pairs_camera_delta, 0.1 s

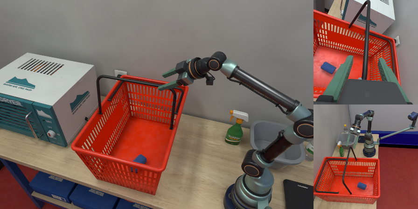R 26 -86 827, -66 18 73, 27 -85 46, 50. Camera 1860, 1 -75 -66

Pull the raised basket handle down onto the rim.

position x=-20 y=+4 z=+18 rotation rx=+0.0 ry=-0.1 rz=+0.0 grip=-5
